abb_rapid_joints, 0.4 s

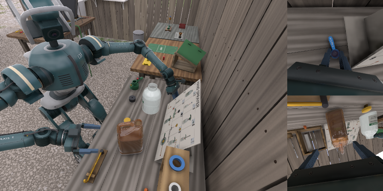R joints 61 85 -88 137 -24 -16 -83, 428 -183 154, 75 61 -25, -63 78 0, 110. L joints 83 58 -100 76 -99 44 -159, 614 397 24, 50 -5 -86, -6 -100 2, 26. Torso joints 303. Base. Camera 774 -383 746, -36 64 -68, 86 51 3
T_ROB_R: MoveAbsJ [61.4,84.5,-88.1,137.1,-24.2,-16.2,-83.3], vmax, fine, tool0;
T_ROB_R: g_MoveTo 110.0;
T_ROB_L: MoveAbsJ [82.7,57.6,-100.3,75.9,-99.5,43.8,-159.0], vmax, fine, tool0;
T_ROB_L: g_MoveTo 26.1;
Set_torso [302.6];
Set_base [0.0,0.0,0.0];

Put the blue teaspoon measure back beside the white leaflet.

T_ROB_L: MoveAbsJ [82.5,57.4,-100.3,75.8,-99.7,43.6,-158.8], vmax, fine, tool0;
T_ROB_L: g_MoveTo 22.6;
